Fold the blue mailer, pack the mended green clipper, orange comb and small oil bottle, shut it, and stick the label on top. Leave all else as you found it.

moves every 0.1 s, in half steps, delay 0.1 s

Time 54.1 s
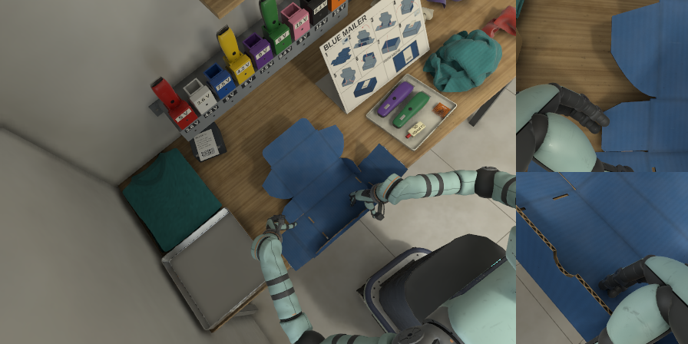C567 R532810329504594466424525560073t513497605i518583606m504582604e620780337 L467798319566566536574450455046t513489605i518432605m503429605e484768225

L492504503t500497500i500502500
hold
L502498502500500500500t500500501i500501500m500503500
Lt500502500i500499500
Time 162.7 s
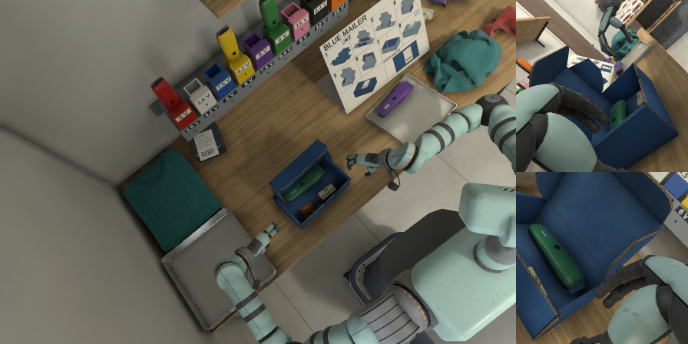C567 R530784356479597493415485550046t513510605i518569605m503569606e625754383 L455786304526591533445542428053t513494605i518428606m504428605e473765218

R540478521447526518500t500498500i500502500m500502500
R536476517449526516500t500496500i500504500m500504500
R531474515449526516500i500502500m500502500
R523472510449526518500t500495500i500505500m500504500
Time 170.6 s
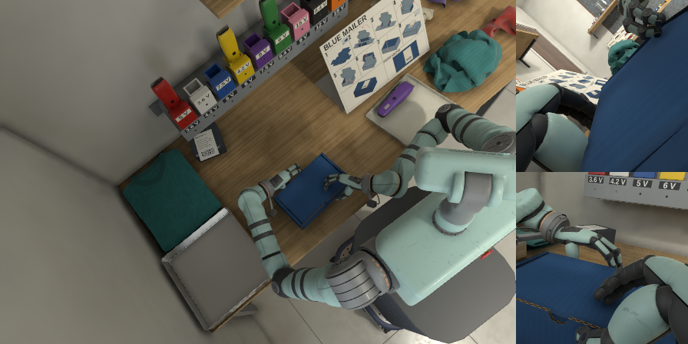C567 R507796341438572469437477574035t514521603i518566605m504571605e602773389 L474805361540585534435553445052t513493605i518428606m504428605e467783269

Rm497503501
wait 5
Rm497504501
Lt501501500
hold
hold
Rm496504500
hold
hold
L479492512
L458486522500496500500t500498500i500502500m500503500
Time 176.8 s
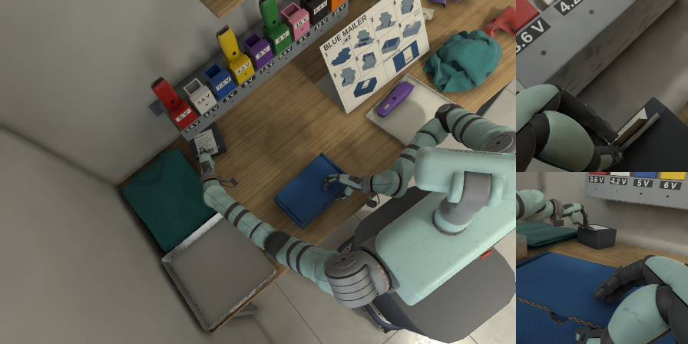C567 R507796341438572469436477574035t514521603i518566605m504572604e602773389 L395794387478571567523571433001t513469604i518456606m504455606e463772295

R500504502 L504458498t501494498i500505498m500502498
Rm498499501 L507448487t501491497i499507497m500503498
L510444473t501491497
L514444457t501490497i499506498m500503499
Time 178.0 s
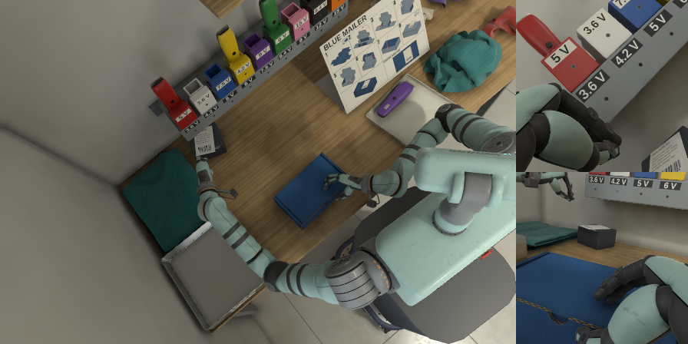C567 R507796341438572469436477574035t514521603i518566605m503572604e602773389 L401772369478571567523571433000t512464603i519459605m503459604e462778273

R500504498 L500498494t501500500 B500500498
R498504496498498498500m498499501 L495496488500498500500m500500499 B500500495
R496504494498496498500 L492496479500496500500t501498499 B500500491
R491504491500496498500e484492503 L490498471500494500500 B500500488
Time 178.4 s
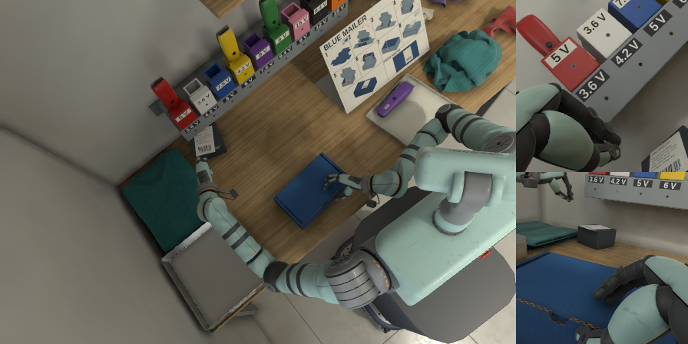C567 R507796341438572469436477574035t514521603i518566605m503572604e602773389 L401772369478571567523571433000t512466604i518459605m503459605e461778273

R489504487500494498500e480492504 L485498465500494500500 B500500485
R489504485498492498500e482494501 L483496459500494500500 B500500483
R487504483498492498500e480496502 L482498455500492500500 B500500481
R485504483498492498500e478496500 L480498453500492500500 B500500479
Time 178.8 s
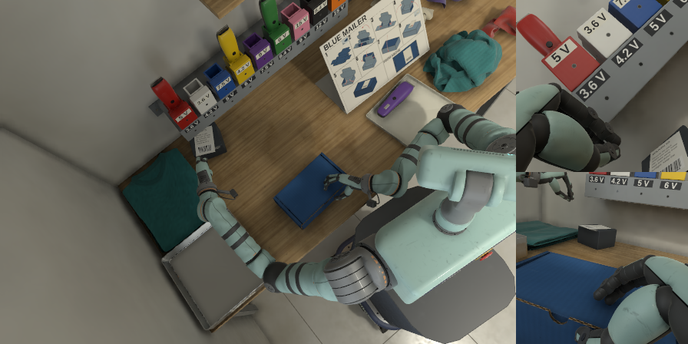C567 R507796341438572469436477573035t514521603i518566605m504572604e603771388 L401772369478571567523571433000t512466604i518459605m503459604e461778272

R484504481500492498500e478496500 L480498451500492502500 B500500479
R484504481500492498500e480494500 L480498450500492502500 B500500479
R487504483498492498500e480494500 L480496450500492500500 B500500479
R487504483498492498500e482496501 L480496453500492500500 B500500480
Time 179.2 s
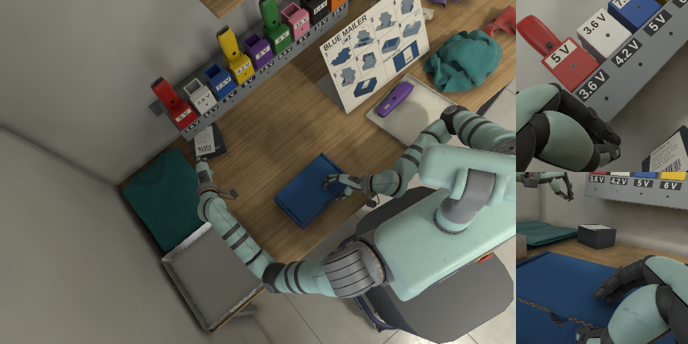C567 R507796341438573469436477574035t514521603i518566605m504572604e605770386 L401772369477570567522571433000t512466603i518459605m503459604e460779272

R489504485498492498500e482496501 L483498459500492500500 B500500482
R491504487498494500500m498499500e484496501 L487498465500494500500 B500500484
R491504491500496500500e488498499 L488496471500494500500 B500500487
R493504493500496498500m498499500 L492496479i500502499 B500500490
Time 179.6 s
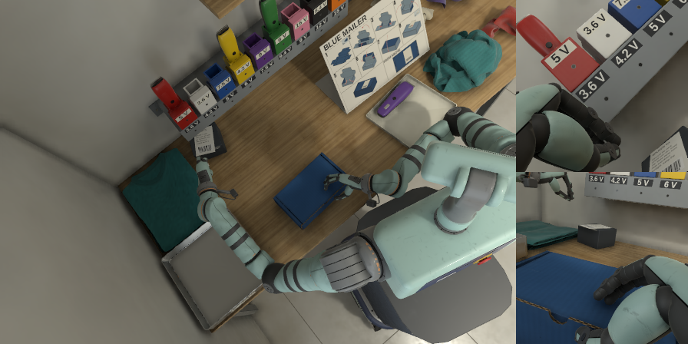C567 R507796341438572469436477574035t514521603i518566605m504572605e607770384 L401772369478570567522571433000t512466603i518459605m503459604e460779272

R498504496 L497496486500498500500 B500500493
R500504498
Rm498499501 L502496498
Li500502500
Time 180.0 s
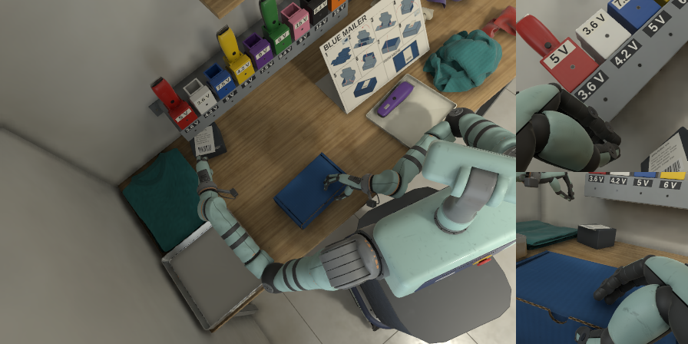C567 R507796341438572469436477574035t514521603i518566605m504572604e607769383 L401772370478571567523571433000t512466603i518459605m503459604e460779272

hold
L502498500
hold
Rm497499501 Li499503499
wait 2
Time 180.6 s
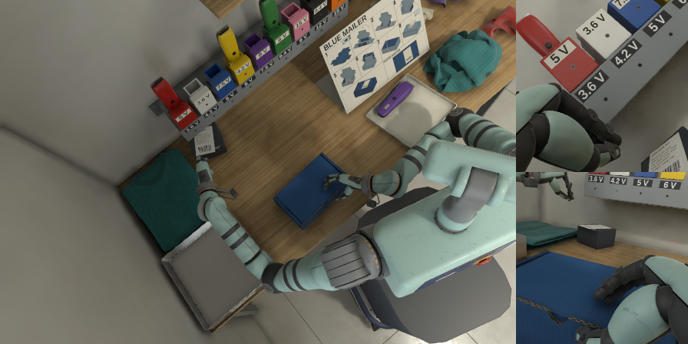C567 R507796341438572469436477574035t514521603i518566605m504572604e607769383 L401772370478571567523571433000t512466603i518459605m503459604e460779272

R502498500500500500500 L497512506t501498500i499502499
L491526515500502500500t501499501i500499500m500498501
L490530519500504500500t501506501i500495500m500492501
Rm499498500 L492530521t501502500i500494501m500495501
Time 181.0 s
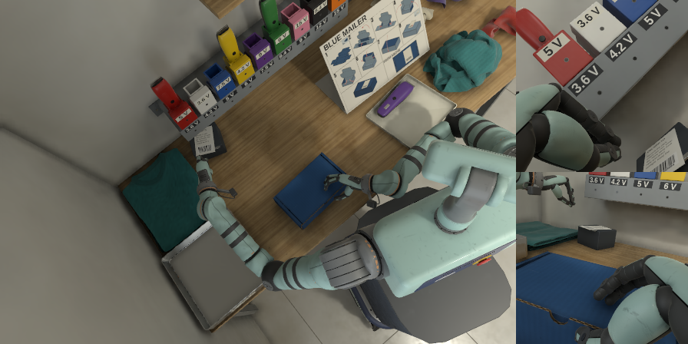C567 R507796340438572469436477574035t514521603i518566605m503572605e607770383 L400776372479571568522571433000t512467604i518460605m503458605e460779273

L492532521500502502500t501506500i500492500m500491500
L490532523500504502500t501499500i500494500m500499500
L490532525t500505500i500490500m500494500
L490532527498502500500t500501500i500495500m500499500
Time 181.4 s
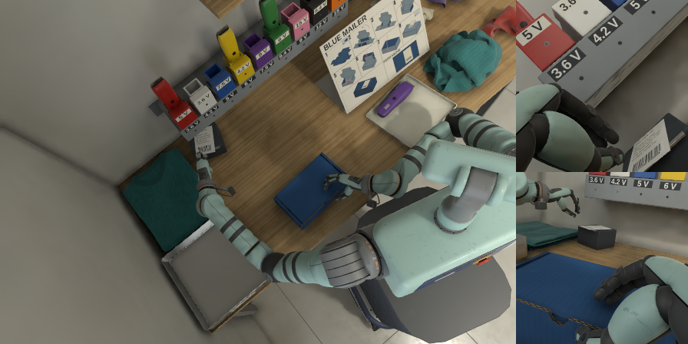C567 R507796340438572469436477574035t514521603i518566605m503572605e607770383 L397784377480570568520571432006t513471605i517454605m503451605e460779280

L491534533t500507500i500491500m500493500
Rm499499500 L489536537500500500500t500502500i500498500m500499500
Rm500499500 L489534537t500506500i500493500m500494500
L493532535t500510500i500490500m500490500
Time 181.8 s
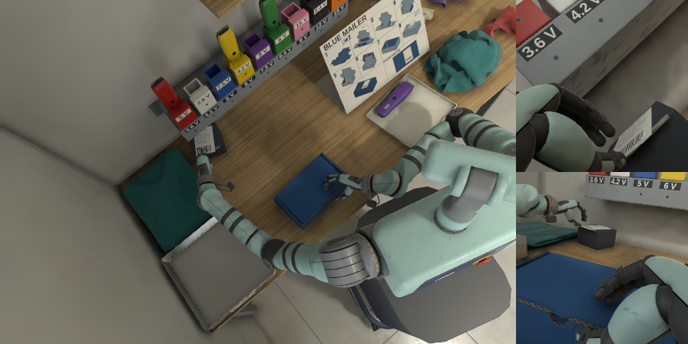C567 R507796341438572469436477574035t514521603i518566605m503572605e607770383 L394793385481570568519571432016t513475605i517446605m503446605e460778290

L494528529t500515500i500485500m500486500
L496524520t500513500i500488500m500487500
L499520512
L502516502i500497500
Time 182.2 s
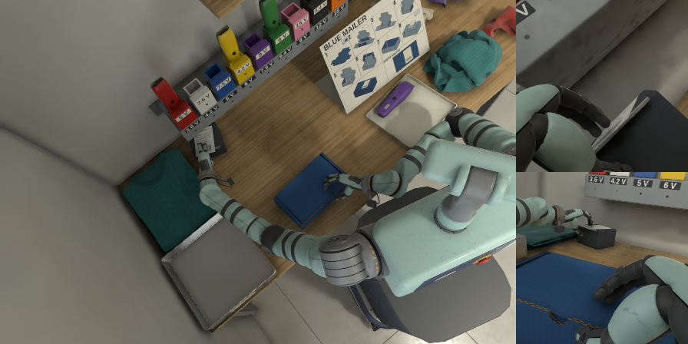C567 R507796341438572469436477574035t514521603i518566605m504572605e607770383 L393800391481570568519571432044t512489605i518432605m503432605e460775300

L505506492m500499500
L507502483
L508500481
L508500481i500503500m500504500
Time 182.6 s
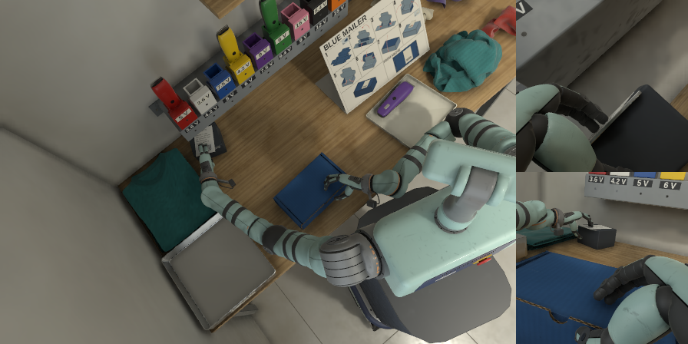C567 R507796341438572469436477574035t514521603i518566605m504572605e607770383 L393801389481570568519571432051t512491605i518428605m503427605e461776300

L510500481
Rm499498500 L510500481i500504500m501505500
Rm499498499 Lm501506499
Li500505500
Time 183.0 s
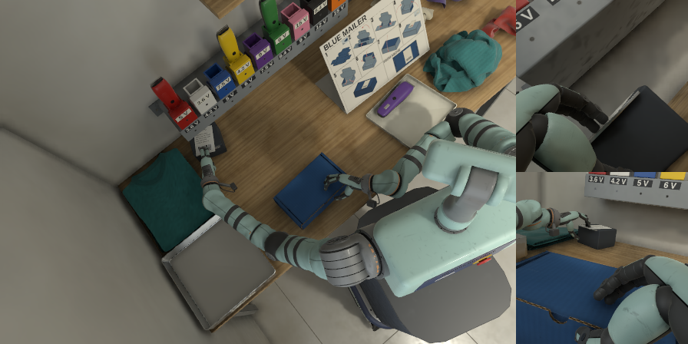C567 R507796341438572469436477574035t514521603i518566605m504572605e607770383 L395801386481570568519571432051t512492605i518428605m503427606e462779296

L504500498m500506499
Lm500507499
Rm499498500
Li500505499m500507499
hold
Rm499498501 Lm500507499
hold
Lm500507499
hold
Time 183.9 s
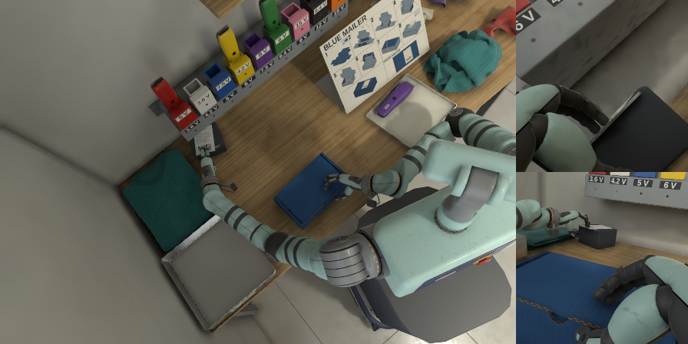C567 R507796341438572469436477574035t514521603i518566605m503572605e607770383 L395801386481570569519571433049t512492605i518431605m504429605e462779295

Li501503500m500507499
Li501503501
L502500498m499508499
L502490496
Rm500497500 L504482498498502500500t500497500i499502500m500503500
L507484509498508500500t500496500i499502500
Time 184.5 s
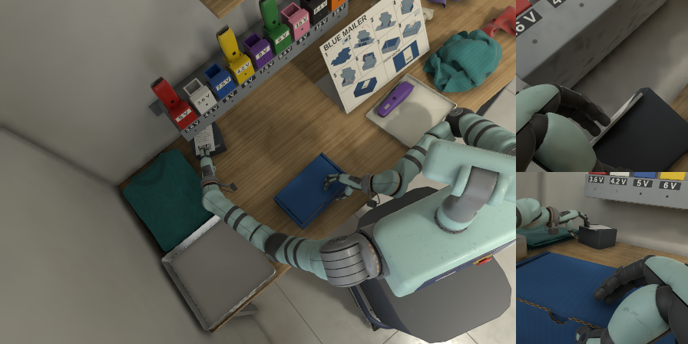C567 R507796341438572469436477574035t514521603i518566605m504572605e607770383 L395800385481570568519571432045t512492605i519433606m503434605e462779295

Rm500498500 L509488517500512500500t501491499i499505499m501500500
L510490519500514500500t501490499i500506499
L509490517500514500500t500497500i500504500m500505500
L507492513500510500500t500499500i500501500m500501500
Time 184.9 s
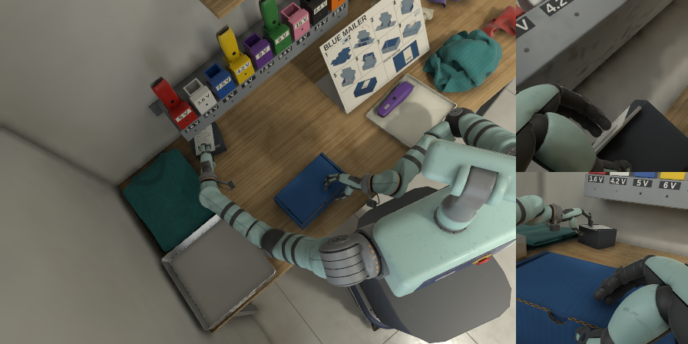C567 R507796341438572469436477574035t514521603i518566605m504571604e607770383 L396798389487571569513571430034t513483604i518438605m504435605e460776297

L507492511t500496500i500503500m500502500
L505492510t500497500i500503500m500503500
Rm499499500 L505492508t500499500i500501500m500501500
L504494504t500496500i500503500m500502500
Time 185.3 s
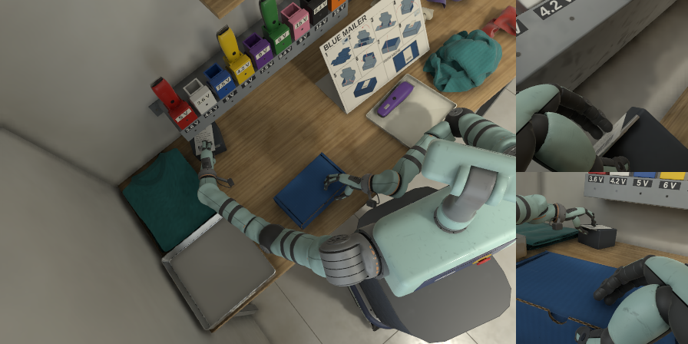C567 R507796341438572469437477574035t514521603i518566605m504571604e607770383 L397797392489571570510571430028t513480604i518440605m504438605e459774300

Lt499502500i500499500m500500501
Lt500497500i500502500m500501500
Lt500499500i500502500m500502500
Lt500500501i500500501m500501500
L504496500t500496500i500502500m500502500
Lt500499500m500502500
Lt500497499i500503499m500501500
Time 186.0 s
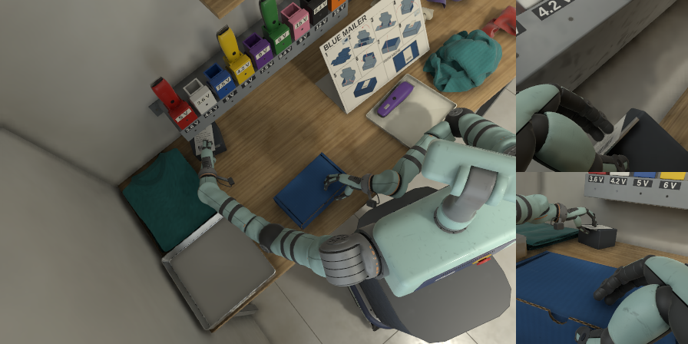C567 R507796341438572469436477574035t514521603i518566605m504572604e607770383 L397797392489571570511571430024t513478605i518442605m504440605e459774301

Lt500494499i500505499m500502500
Lt500498500i500503500m500505500
L502496498
L502496496i500499500m499500500
Lt500495499i500503500m500500499
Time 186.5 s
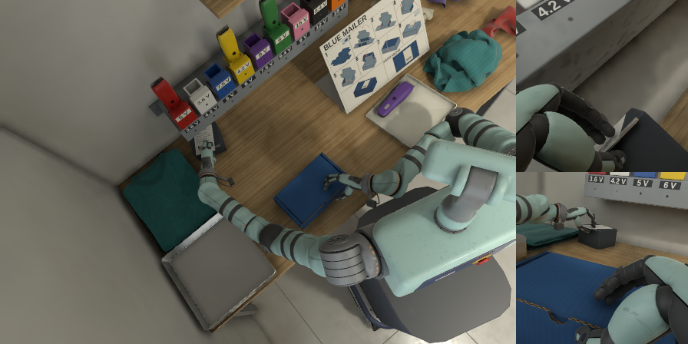C567 R507796341438572469436477574035t514521603i518566605m504572604e607770383 L397797392489571570511571430016t513475604i518447605m504445605e459774301

Rm499499500 L504494498t500499500i500501500m500501500
L504488500t500496499i500503500m500503500
L502484500t500502501i500499501m500501501
L502482500i500499500m500501500
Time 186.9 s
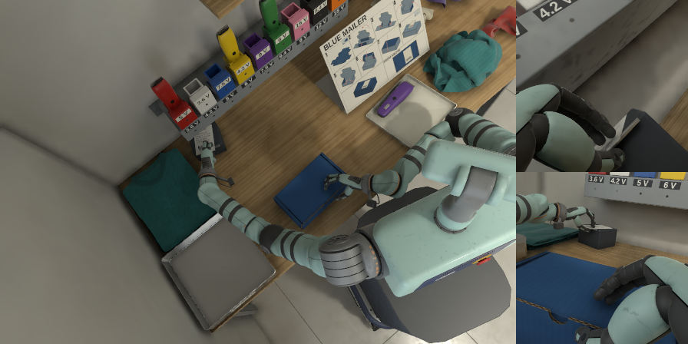C567 R507796341438572469436477574035t514521603i518566605m504572604e607770383 L398796392489571570511571430013t513473604i518448605m504446605e459774300

L502480500
Lt499500500
hold
Lt499498499
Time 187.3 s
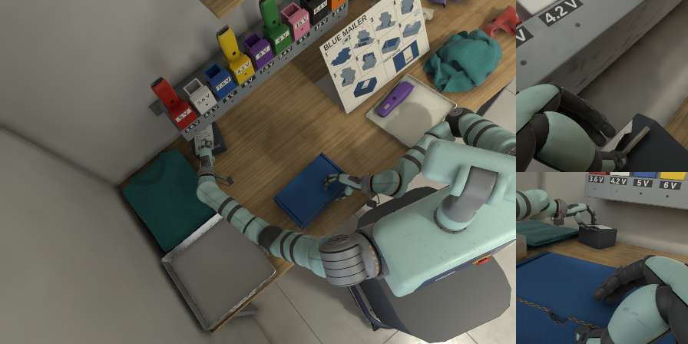C567 R507796341438572469436477574035t514521603i518566605m504572604e607770383 L397794392489571570511571430016t513476605i518447605m504446605e458774300

Lt500497499
L504494498t500492498i500502499m500501499
Rm500499501 Lt500492498i500503499m500502499
Lt500493498i500503499
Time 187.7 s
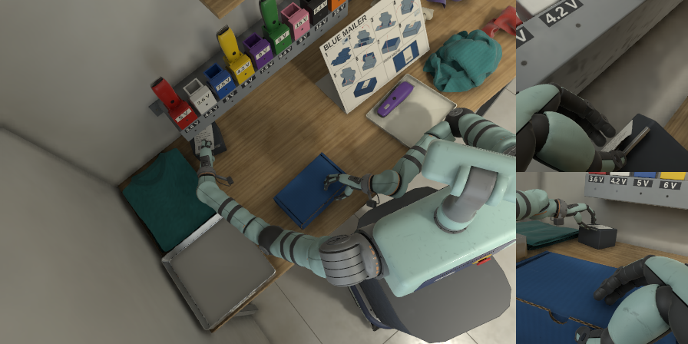C567 R507796341438572469436477574035t514521603i518566605m503572604e607770383 L397794392489571570511571430013t513473604i518448605m504447605e458774299

Lm500501500
Li500501500
hold
Lt500496499
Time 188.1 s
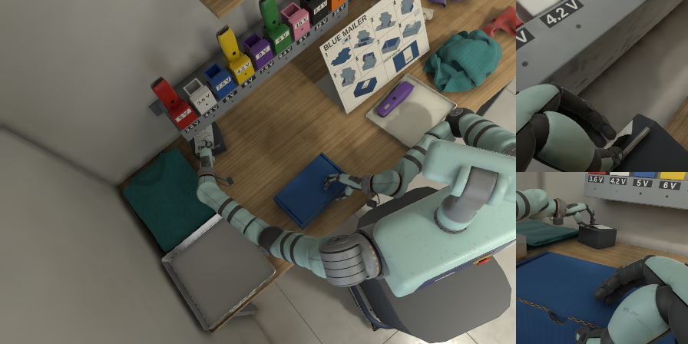C567 R507796341438572469437477574035t514521603i518566605m504572605e607770383 L398794392489571570511571430008t513470604i518450604m504448604e459774299

L502496502
Rm499499500
hold
hold
hold
L502496500
hold
hold
hold
hold
Rm500499500
hold
hold
hold
hold
hold
Rm499499500
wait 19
Rm500499501
hold
hold
hold
hold
Rm499499500
hold
hold
hold
hold
hold
hold
hold
hold
hold
hold
hold
hold
L502496500
L502498498
Rm499499500
hold
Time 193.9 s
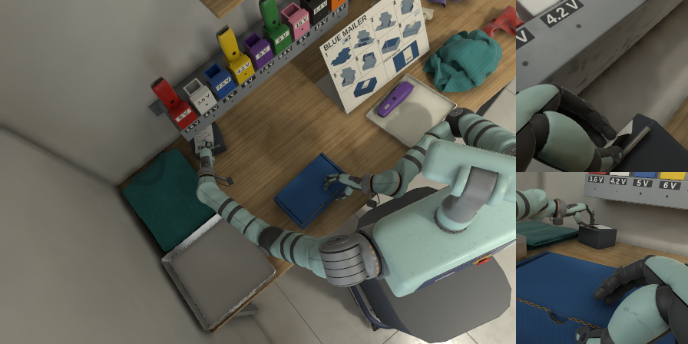C567 R507796341438572469436477574035t514521603i518566605m504572605e607770383 L397794392489571570511571430007t513469603i518451604m504448604e459774299

hold
hold
L502492500
L502484502
L502480504t500497499i500501500m500501500
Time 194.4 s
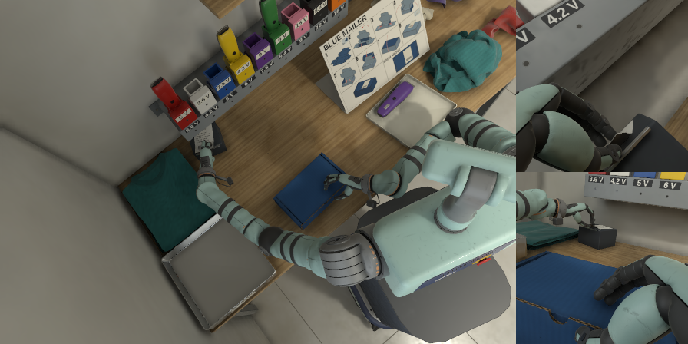C567 R507796341438572469436477574035t514521603i518566605m504572604e607770383 L397793392489571570511571430005t513467603i518451604m504448604e458774299

L502480504t500497499
L504484502t500501502i500501501m500503501
Lm500503501
L502496500t500501502i500502501m500504501
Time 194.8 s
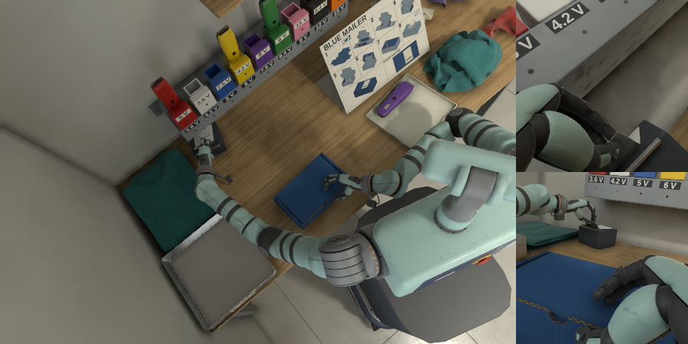C567 R507796341438572469436477574035t514521603i518566605m504572604e607770383 L398790393489571570511571430003t513466603i518451605m504450605e458774299

Lt500498501i500504501m500505500
Li500503500m500503500
L502496502t500507500i500495500m500495500
L502500506
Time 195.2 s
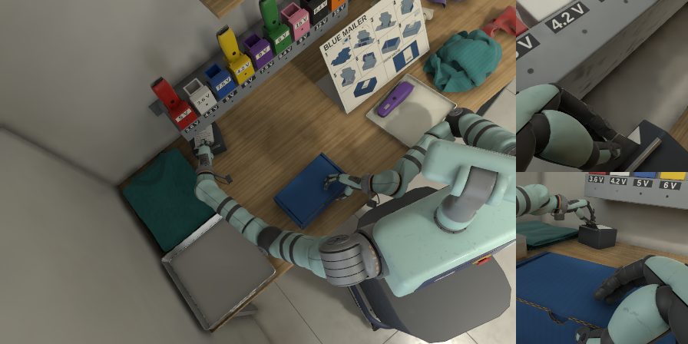C567 R507796341438572469436477574035t514521603i518566605m504572604e607770383 L397790393489571570511571430000t513466605i518454606m504454605e458773299

L503502508
L503504508
Rm500499500 L502504504
hold
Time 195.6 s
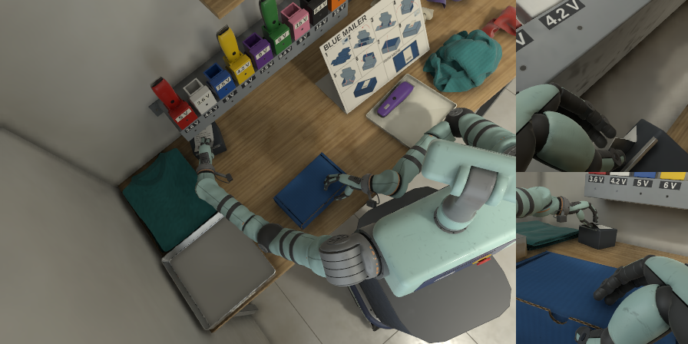C567 R507796341438572469436477574035t514521603i518566605m504572604e607770383 L397792394489571570511571430013t513473605i518448606m504448606e458773301

hold
Rm499500500 Lt500496500i500504500m500504500
Lt500495500i500506500m500506500
Lt500495500i500506500
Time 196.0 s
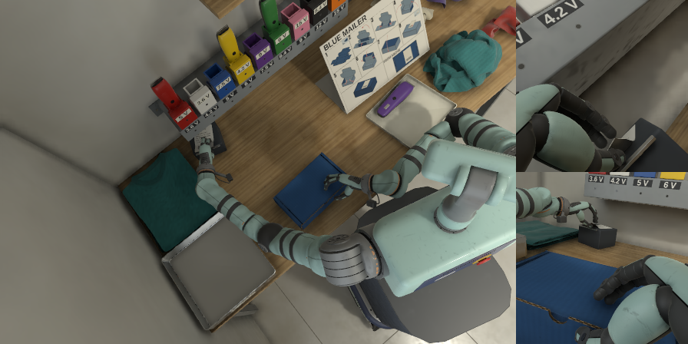C567 R507796341438572469436477574035t514521603i518566605m504572604e607770383 L397792394489571570511571430010t513472605i518449606m504450606e458773301

Lt500495500i500507500m500506500
Lt500495500i500506500m500506500
Rm500499501 Lt500495500
Lt500499499m500501499
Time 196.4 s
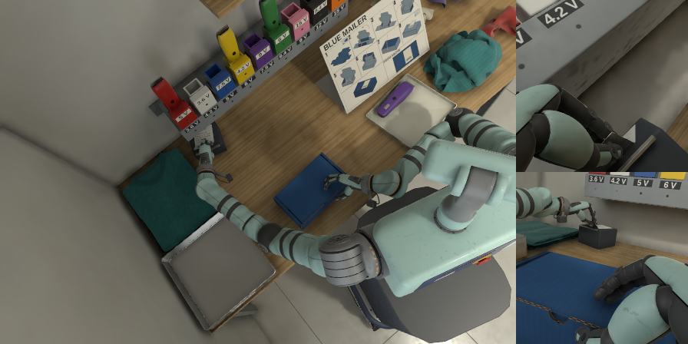C567 R507796341438572469436477574035t514521603i518566605m504572604e607770383 L397792394489571570511571430000t513467605i518456606m504456606e458773301

Lt500494498i500506498m500502498
Lt501490496i499508497m500503498
Lt501489496i499508497m500503498
Lt501488496i499508497m500504498
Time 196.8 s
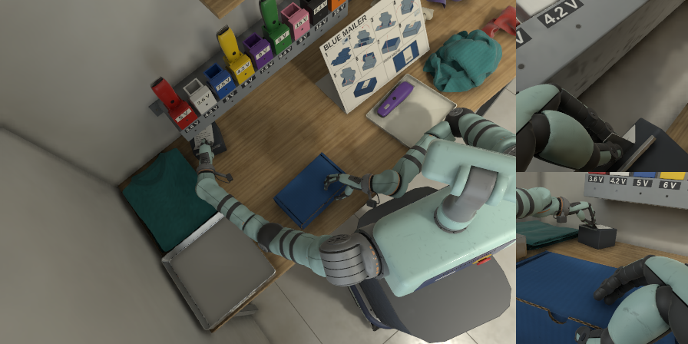C567 R507796341438572469437477574035t514521603i518566605m504571605e607770383 L397792395489571570511571430000t513466604i518457606m503457605e458773301

Rm499500500
Lt501489496
hold
Li499508497
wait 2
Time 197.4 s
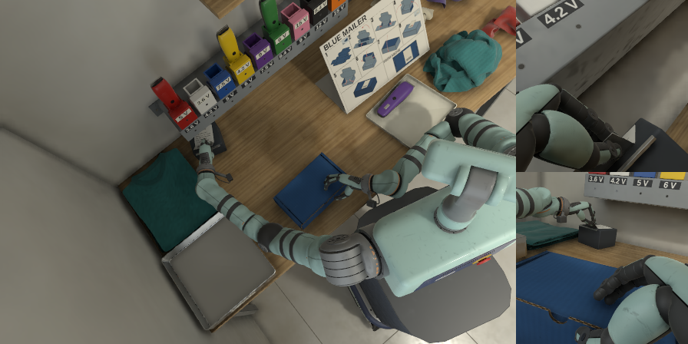C567 R507796341438572469436477574035t514521603i518566605m504572604e607770383 L397792395489571570511571430000t513466604i518458606m503457605e458773301

hold
hold
hold
L504496496
hold
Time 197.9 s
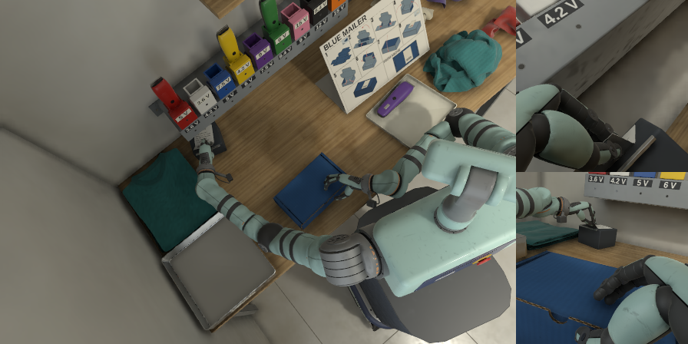C567 R507796341438572469436477574035t514521603i518566605m504572604e607770383 L397792394489571570511571430000t513466604i518458606m503457605e458773301

L502496498
hold
hold
L502488500
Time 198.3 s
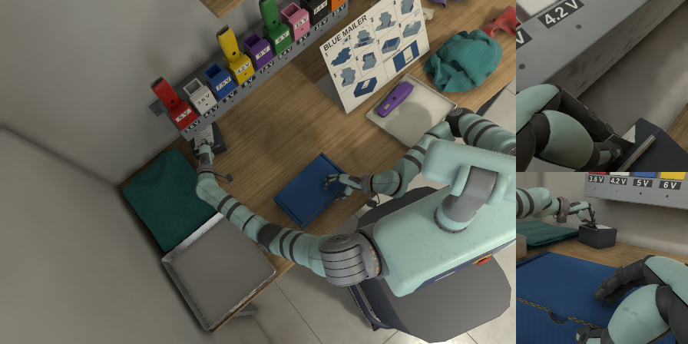C567 R507796341438572469436477574035t514521603i518566605m504572604e607770383 L397792394489571570511571430000t513466604i518458605m503457605e458773301

L502476502
L502468502
L502468502
L502476502
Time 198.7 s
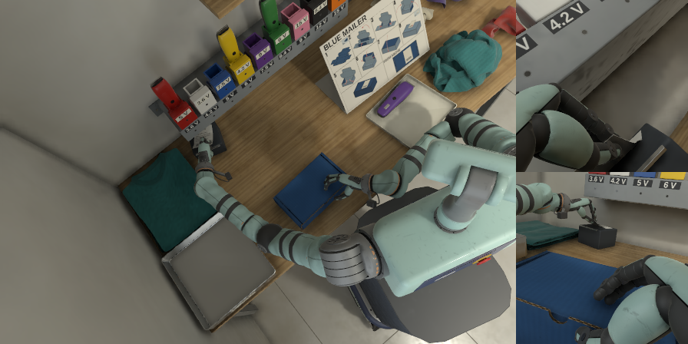C567 R507796341438572469436477574035t514521603i518566605m504572604e607770383 L397789395489571570511571430000t513466604i518458605m503457605e457772300

hold
L504494500
hold
hold
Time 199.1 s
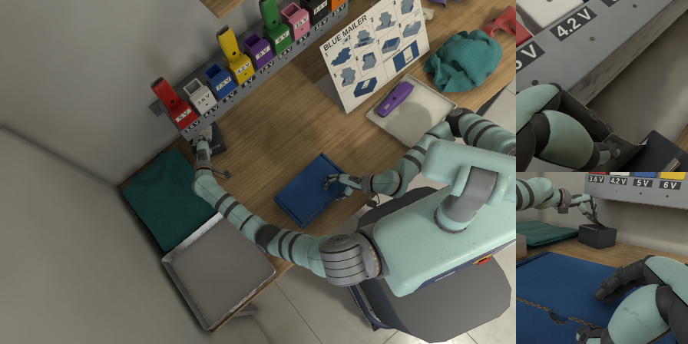C567 R507796341438572469436477574035t514521603i518566605m504572604e607770383 L397786395489571570511571430000t513466604i518458605m503457605e457772300

L503490490
L506480475
L509472461
L508470453
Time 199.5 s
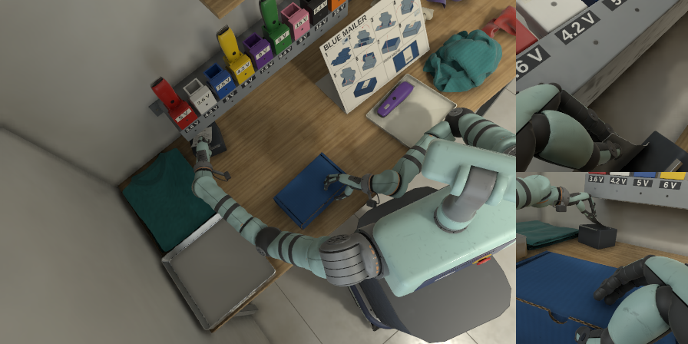C567 R507796341438572469436477574035t514521603i518566605m504572604e607770383 L398784393489571570511571430000t513466604i518458605m503457605e456773297

L510466449
L512462447
L509458445
L509456443
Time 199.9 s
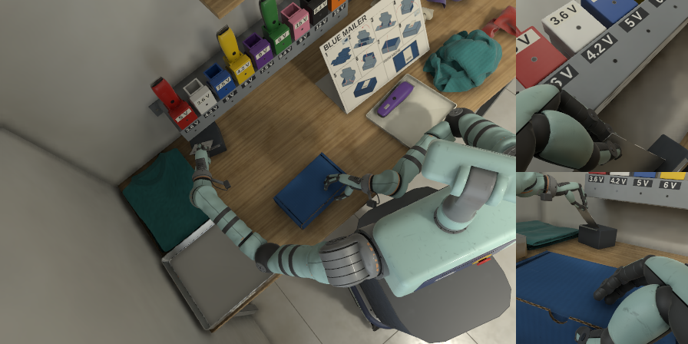C567 R507796341438572469436477574035t514521603i518566605m504572604e607770383 L399777382489571570511571430000t513466604i518458605m503457605e455775285

L509466459
L504482482
Rm499499501
hold
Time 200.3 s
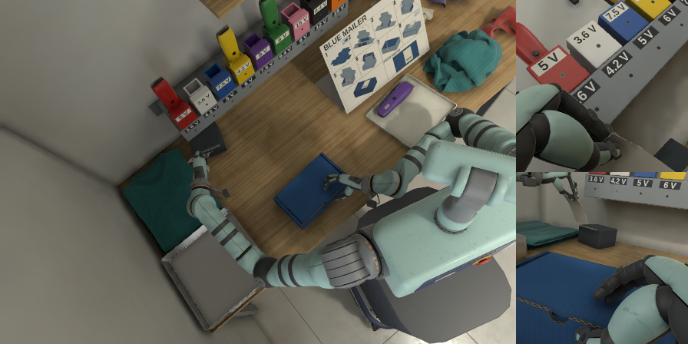C567 R507796340438572469436477574035t514521603i518566605m504572604e607770383 L400771373489571570511571430000t513466604i518458605m503457605e454774276

hold
L504496500
R502496500 L512496501
R502486500 L545496506500496500500
